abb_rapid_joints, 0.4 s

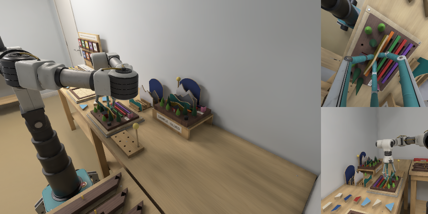R joints 82 52 -83 128 -95 91 -103, 348 -126 72, 0 3 -100, 100 -3 0, 12, tips 0 -7 199, 14 7 200, -13 7 200. Torso joints 380. Base. Camera 31 -996 554, 56 67 -48, 76 -65 -2
MoveAbsJ [81.8,51.6,-83.4,127.6,-95.2,91.1,-102.9], vmax, fine, tool0;
g_MoveTo 11.9;
Set_thumb [0.0,-7.4,199.4];
Set_index [13.6,6.6,199.8];
Set_middle [-12.6,7.2,200.2];
Set_torso [379.7];
Set_base [0.0,0.0,0.0];

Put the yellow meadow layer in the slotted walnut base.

MoveAbsJ [81.4,50.3,-84.4,128.5,-97.9,91.6,-100.7], vmax, fine, tool0;
g_MoveTo 0.1;
Set_thumb [0.0,1.7,196.4];
Set_index [8.7,-0.4,197.3];
Set_middle [-9.9,1.6,198.6];
Set_base [0.0,-0.2,0.0];
